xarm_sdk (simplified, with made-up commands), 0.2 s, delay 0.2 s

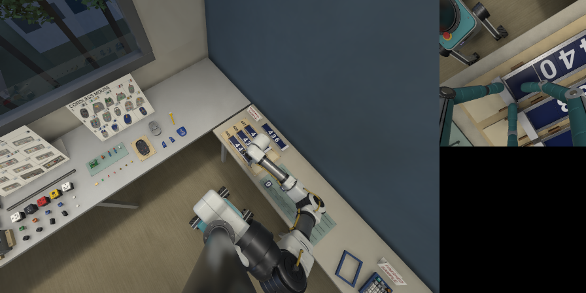R 407 122 27, 0 0 -100, 94 34 0, 31, tips 0 -22 199, 18 11 199, -19 11 199. Base. Camera 18 34 1145, 26 25 -93, 69 -72 0
arm.set_servo_cartesian([407.1, 121.9, 27.1, -179.9, 0.0, 109.7])
arm.set_gripper_position(149)
arm.move_thumb(0.0, -22.1, 199.1)
arm.move_index(18.4, 10.7, 199.4)
arm.move_middle(-19.0, 10.7, 198.8)
base.move(0.0, 0.0, 0.0)

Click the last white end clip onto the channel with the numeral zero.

arm.set_servo_cartesian([405.9, 120.9, 9.9, -179.8, -0.1, 109.7])
arm.set_gripper_position(4)
arm.move_thumb(0.0, -8.9, 195.5)
arm.move_index(0.9, 0.4, 193.1)
arm.move_middle(-2.1, 1.0, 193.2)
base.move(-0.1, 0.0, 0.0)
